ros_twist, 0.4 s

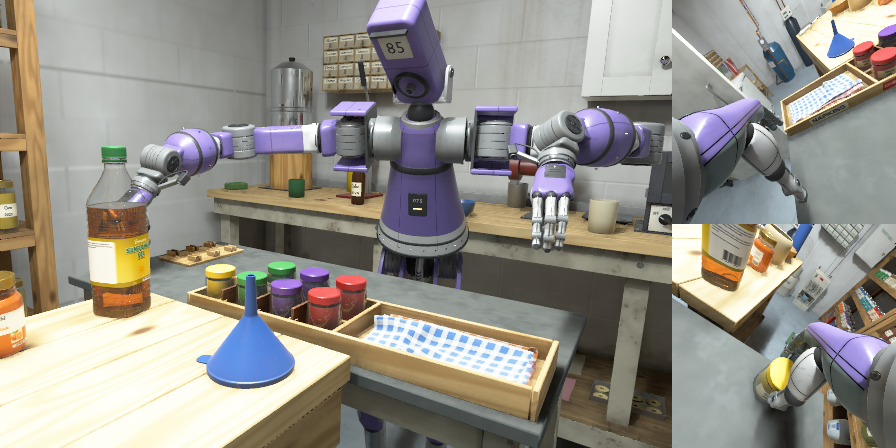R 534 -567 70, 0 0 -100, 96 -29 0, 58, tips 15 10 124, 21 83 125, 4 83 126, -13 83 121. L 492 268 162, 9 -1 -100, -99 11 -9, 96, tips 15 12 123, 21 -106 124, 4 -106 125, -12 -107 121. Base. Camera 1385 151 333, -94 -27 -18, -28 96 3

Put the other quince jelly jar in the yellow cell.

right_twist: {linear: {x: 0.000, y: 0.000, z: 0.000}, angular: {x: 0.00, y: 0.00, z: 0.00}}
right_gripper: {position: 0.050}
right_thumb: {thumb_x: 0.000, thumb_y: -0.005, thumb_z: 0.000}
right_index: {index_x: 0.000, index_y: -0.014, index_z: 0.000}
right_middle: {middle_x: 0.000, middle_y: -0.014, middle_z: 0.000}
right_ring: {ring_x: 0.000, ring_y: -0.014, ring_z: 0.000}
left_twist: {linear: {x: 0.000, y: 0.000, z: 0.000}, angular: {x: 0.00, y: 0.00, z: 0.00}}
left_gripper: {position: 0.096}
left_thumb: {thumb_x: 0.000, thumb_y: 0.000, thumb_z: 0.000}
left_index: {index_x: 0.000, index_y: 0.000, index_z: 0.000}
left_middle: {middle_x: 0.000, middle_y: 0.000, middle_z: 0.000}
left_ring: {ring_x: 0.000, ring_y: 0.000, ring_z: 0.000}
cmd_vel: {linear: {x: 0.000, y: 0.000}, angular: {z: 0.000}}
